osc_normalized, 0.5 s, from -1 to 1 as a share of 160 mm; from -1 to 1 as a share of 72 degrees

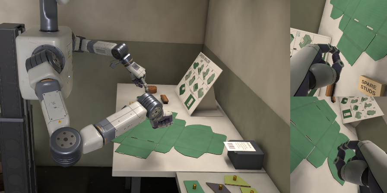R 516 -202 125, 25 12 -96, 29 94 19, 0, tips 32 78 94, 29 110 122, 5 40 64, -10 38 59, -22 38 55. L 448 350 134, 15 31 -94, -83 56 5, 0, tips 33 -78 94, 29 -110 121, 5 -40 64, -10 -37 59, -21 -37 54. Base. Camera 348 -1442 745, 7 93 -35, 100 -6 5

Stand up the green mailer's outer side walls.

[-0.100, -0.048, -0.028, -0.017, 0.044, 0.015, 1.00, 0.000, 0.000, 0.000, 0.000, 0.000, 0.000, 0.000, 0.000, 0.000, 0.000, 0.000, 0.000, 0.000, 0.000, 0.000, 0.000, 0.000, 0.000, 0.000, 0.000, 0.000, 1.00, 0.000, 0.000, 0.000, 0.000, 0.000, 0.000, 0.000, 0.000, 0.000, 0.000, 0.000, 0.000, 0.000, 0.000, 0.000, 0.000, 0.000, 0.000]
